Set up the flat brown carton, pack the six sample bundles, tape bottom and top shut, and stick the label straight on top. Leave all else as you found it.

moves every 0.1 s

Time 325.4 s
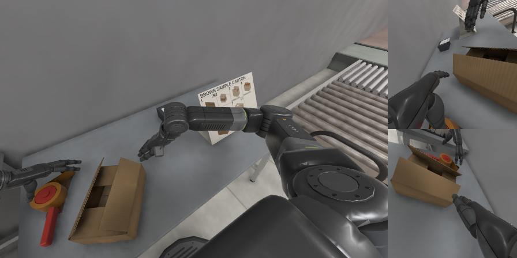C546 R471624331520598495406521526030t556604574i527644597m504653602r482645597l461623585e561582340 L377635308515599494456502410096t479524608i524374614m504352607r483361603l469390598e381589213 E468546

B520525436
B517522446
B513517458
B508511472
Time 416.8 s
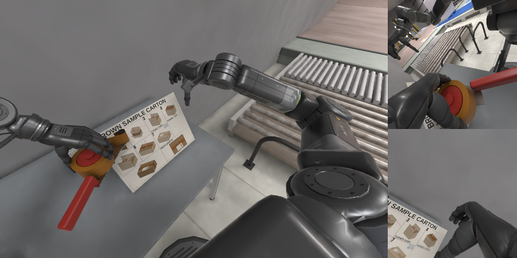C546 R484573376466587537442450564085t529472616i521572626m504572625r487573622l473575610e588570330 L419600315502600500403502474096t515511623i521396624m504395626r488397623l473400605e380575240 E468546

hold
E501500
E513500
E539500
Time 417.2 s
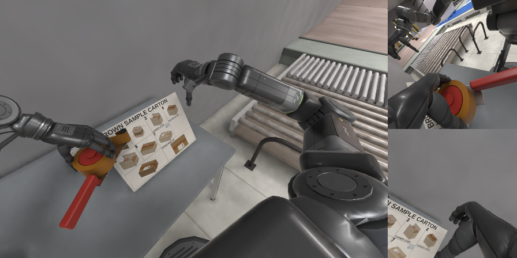C546 R488573376467587537443450566085t529472616i521572626m504572625r487573622l473575610e591570328 L421600317502600500403502477096t515511623i521396624m504395626r488397622l473400605e380575243 E469546

E573500
E605500
E627500
E635500
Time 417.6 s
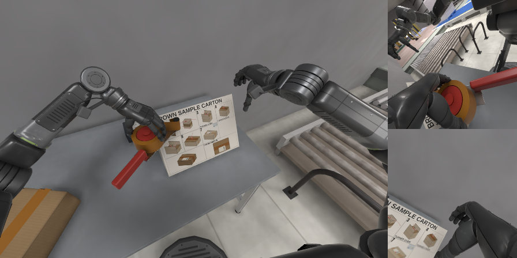C546 R551573367486587548477450584085t529472616i521572626m504572625r487573622l473575610e624570280 L465600342501600499402502520096t515511623i521396624m504395626r488397622l473400605e397575293 E495546

E629500
E608500
E575500
hold
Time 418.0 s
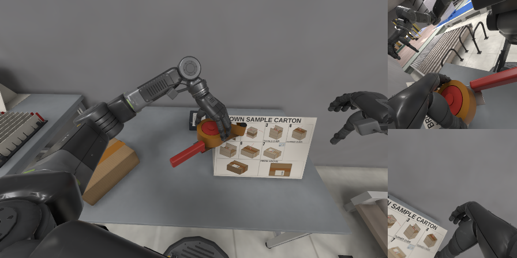C546 R605573332508587549515450585085t529472616i521572626m504572625r487573622l473575610e633570221 L517600346501600498420502560096t515511623i521396624m504395626r488397622l473400605e434575330 E520546

hold
hold
hold
hold
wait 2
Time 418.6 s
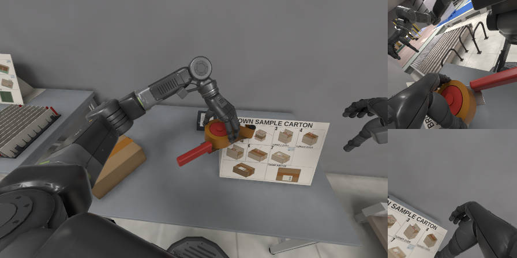C546 R608573328510587549518450585085t529472616i521572626m504572625r487573622l473575610e632570217 L521600345501600498422502563096t515511623i521396624m504395626r488397622l473400605e437575333 E522546

L478511500500506500500
L457523501500512500500
L445526502501515500500t498469502i496525504
L445521502501517500500
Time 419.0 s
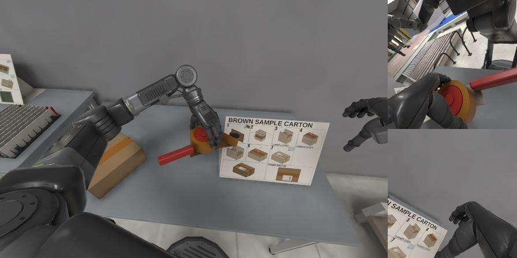C546 R608573328510587549518450585085t529472616i521572626m504572625r487573622l473575610e633570216 L504609346501600500434501575096t515511623i521396624m504395626r488397622l473400605e428578330 E522546

L448526501500517500500
L455535501500516500500
L465544501501514501500
L474549500501511501500e491511491
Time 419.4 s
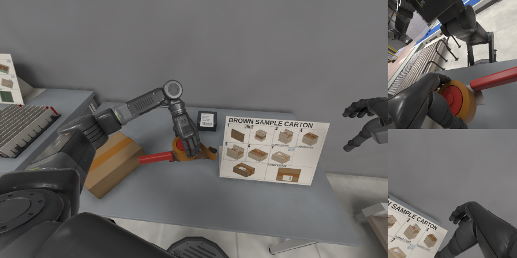C546 R609573328510587549518450585085t529472616i521572626m504572625r487573622l473575610e633570217 L487626347501600500452500588096t515511623i521395624m504395626r488397622l473400605e419582325 E522546

L481554499500506501500e495513492
L486551500500503500500
L492532499
L498508499
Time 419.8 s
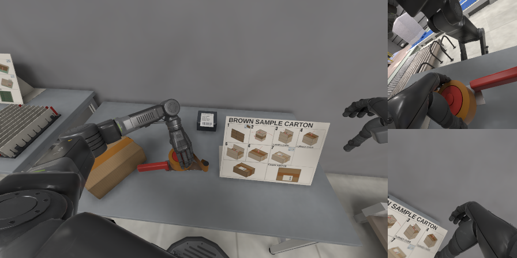C546 R609573328510587549518450585085t529472616i521572626m504572625r487573622l473575610e633570217 L482644347501600500456500590096t515511623i521395624m504395626r488397622l473400605e417588321 E522546

hold
L500497499
hold
hold
L499514499500501501500
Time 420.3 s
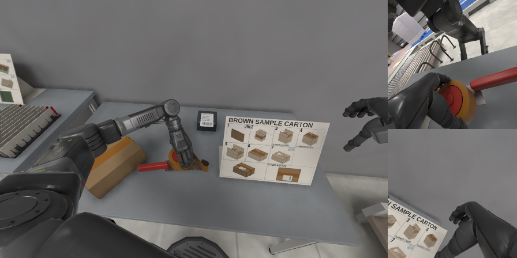C546 R609573328510587549518450585085t529472616i521572626m504572625r487573622l473575610e633570217 L482644347500600500456500590096t515511623i521395624m504395626r488397622l473400605e417588321 E522546

L500530499500502501500
L500536498499503501500
L500531499
L500522499
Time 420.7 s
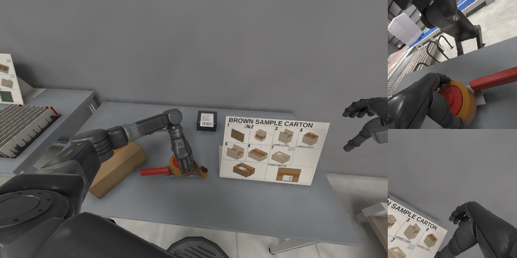C546 R609573328510587549518450585085t529472616i521572626m504572625r487573622l473575610e633570217 L482658347499600499459500591096t515511623i521395624m504395626r488397622l473400605e422593320 E522546

L499514499
L499506499
L499501499
hold
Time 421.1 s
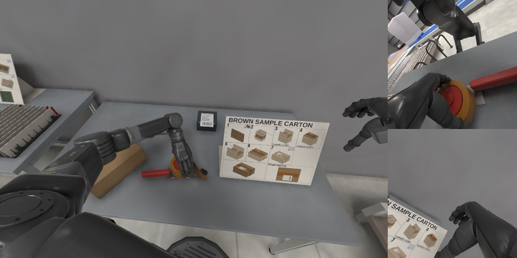C546 R609573328510587549518450585085t529472616i521572626m504572625r487573622l473575610e633570217 L482662347499600500459500591096t516511623i521395624m504395626r488397622l473400605e423594320 E522546

hold
L499502499t498476503i498519504m502514501r501506501
Lt499492502i499506502m501505501r500502500
Lt500501500i500500499m500499500r500499500
Lt500501500i500499499m500499499r500499500l500499499
Lt500501500i499499499m500498499r500498500l500498499
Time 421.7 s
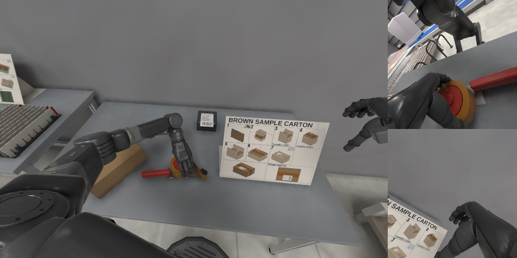C546 R609573328510587549518450585085t529472616i521572626m504572625r487573622l473575610e633570217 L482662347499600500459500591096t516515622i521394623m504394626r488396622l473400605e423594320 E522546

Li499497499m500498499r500497499l500497499
Lt500503499i499494497m500494497r500494497l500494496
Lt499512494i500487492m500489493r500492495l500492494
Lt504517489i500485489m500484489r500484490l500486490
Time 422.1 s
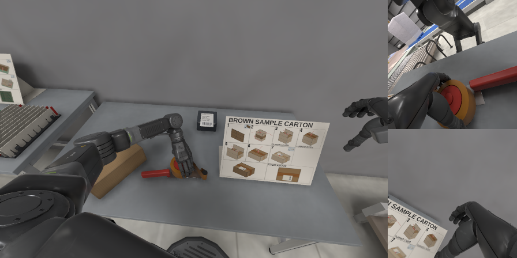C546 R609573328510587549518450585085t529472616i521572626m504572625r487573622l473575610e633570217 L482662347499600500459500591096t516519621i520387620m504388622r487390620l473396602e423595320 E522546

Lt502513491i501487491m500489492
Lt499504496i500495496m500495496l499491493
Li500500501l499495496
Lt498498500i500502502l499496496
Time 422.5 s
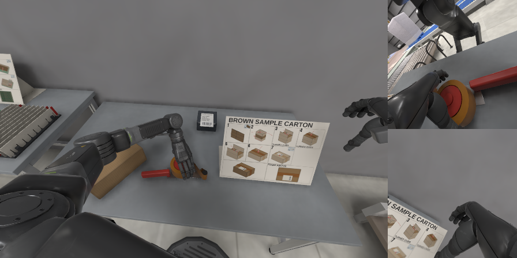C546 R609573328510587549518450585085t529472616i521572626m504572625r487573622l473575610e633570217 L482662347499600500459500591096t517530613i521376612m504377614r487377611l472384593e423595320 E522546

Lt499499500
hold
hold
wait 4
L500496500
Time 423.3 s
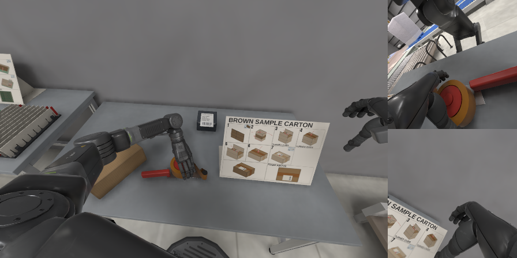C546 R609573328510587549518450585086t529472616i521572626m504572625r487573622l473575610e633570217 L482662347499600500459500591096t515529613i521377613m504377614r487377611l472382592e423595320 E522546

L500479500
L500459499
L499450499e487480506
L499453499e489480506
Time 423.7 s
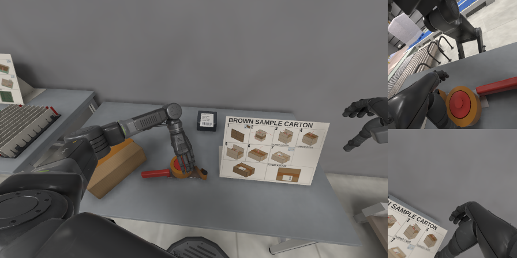C546 R609573328510587549518450585086t529472616i521572626m504572625r487573622l473575610e633570217 L482646347499600500459500591096t515529613i521377614m504377614r487377611l472382592e419590321 E522546

L499470499
L500489499
hold
hold
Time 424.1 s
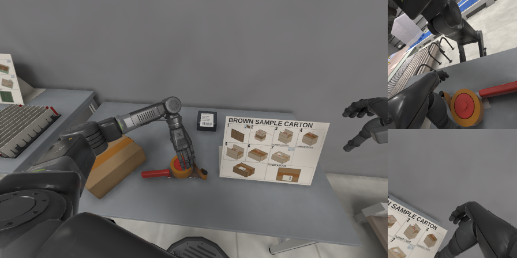C546 R609573328510587549518450585086t529472616i521572626m504572625r487573622l473575610e633570217 L482641347499600500459500591096t515529613i521377614m504377614r487377611l472382592e418586322 E522546

hold
hold
hold
L500500499
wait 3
Li500501501m500501501
Lt500497503i498505504m500512503r500508503l499500500
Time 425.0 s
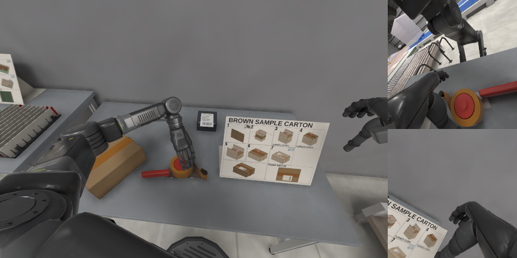C546 R609573328510587549518450585086t529472616i521572626m504572625r487573622l473575610e633570217 L482641347499600500459500591096t515529613i521378614m504377615r487377611l472382592e418587322 E522546

Lt503492506i496511507m500555495r500541505l501520512
Lt498486508i495514508m501571475r501575481l504558509
Lt501487507i496512506m502560461r502571457l507575482
Lt502491505r501541452l506555458
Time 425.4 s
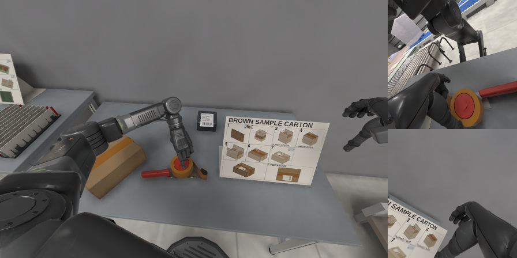C546 R609573328510587549518450585086t529472616i521572626m504572625r487573622l473575610e633570217 L482641347499600500459500591078t515515622i516392623m505452587r488456585l477451592e418587322 E522546

Lt502495502r500511472l504523462
Lt499498501i500501501m501502493r501501490l501503481
Lm501501495l501500494
Lr501500498l500500496
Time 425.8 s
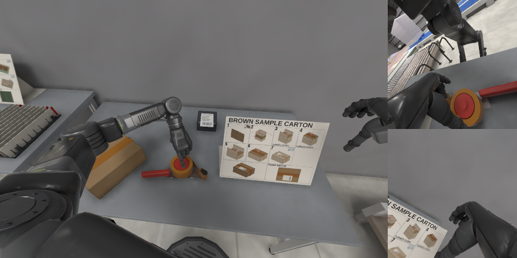C546 R609573328510587549518450585086t529471616i521572626m504572625r487573622l473575610e633570217 L482641347499600500459500591072t515512623i515394623m506456576r490460567l479461562e418587322 E522546

Ll500500498
L503500505504494500500t500490502i500506502l500500498
L510502513510483499500t500484502i500511502
L514503517514474497500t500485501i500511501
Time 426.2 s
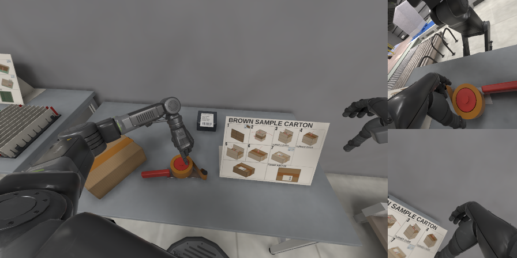C546 R609573328510587549518450585086t529471616i521572626m504572625r487573622l473575610e633570217 L485642351499600509445492583056t515501625i515402626m506456575r490460566l479461560e417587322 E522546

L513502516514470495500t500490500i500512500
L511501513513470493500t500491499i500511499
L510501512512470491500t500488500i500512500
L510502512511470489500t500487500i500513500
